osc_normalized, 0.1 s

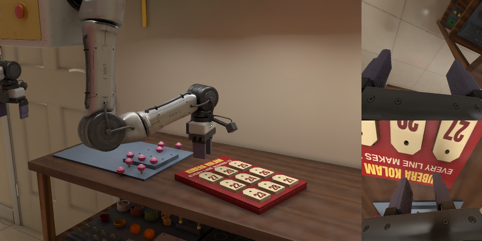R 252 -406 81, 0 -1 -100, -99 -13 0, 36. L 180 400 118, 0 0 -100, 22 -98 0, 94. Camera -797 -981 499, 82 51 -26, 53 -85 -1

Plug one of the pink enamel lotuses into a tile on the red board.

[-0.025, 0.151, 0.001, -0.004, 0.000, 0.055, 0.22, 0.000, 0.000, 0.000, 0.000, 0.000, 0.000, -1.00]
